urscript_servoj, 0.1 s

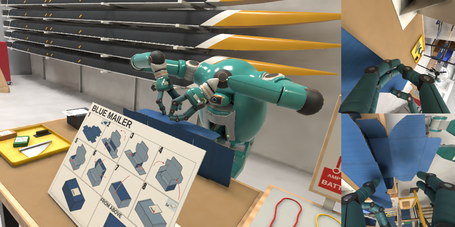R joints 100 67 -57 111 -72 77 69, 460 -79 183, -4 43 -90, -100 1 5, 80, tips 0 -49 145, 12 48 146, -12 48 146. L joints 98 62 -59 112 -108 54 34, 573 15 200, 47 -57 -68, 52 -45 73, 0, tips 0 6 145, 12 -3 146, -12 -3 146. Torso joints 401. Base. Camera 1250 510 465, -77 -57 -29, -62 78 10
servoj([1.7470, 1.1689, -0.9995, 1.9393, -1.2517, 1.3417, 1.1967]) # right
rq_move(94) # right
set_thumb([0.000, -0.049, 0.145]) # right
set_index([0.012, 0.048, 0.146]) # right
set_middle([-0.012, 0.048, 0.146]) # right
servoj([1.7127, 1.0776, -1.0381, 1.9562, -1.8791, 0.9393, 0.5930]) # left
rq_move(255) # left
set_thumb([0.000, 0.006, 0.145]) # left
set_index([0.012, -0.003, 0.146]) # left
set_middle([-0.012, -0.003, 0.146]) # left
set_torso([0.401])
set_base([0.000, 0.000, 0.0000])

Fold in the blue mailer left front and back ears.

servoj([1.7461, 1.1652, -1.0018, 1.9323, -1.2507, 1.3442, 1.1936]) # right
rq_move(95) # right
set_middle([-0.012, 0.049, 0.147]) # right
servoj([1.6888, 1.0448, -1.0539, 1.9096, -1.9070, 0.9129, 0.5697]) # left
set_thumb([0.000, -0.018, 0.130]) # left
set_index([0.012, 0.016, 0.136]) # left
set_middle([-0.012, 0.016, 0.135]) # left
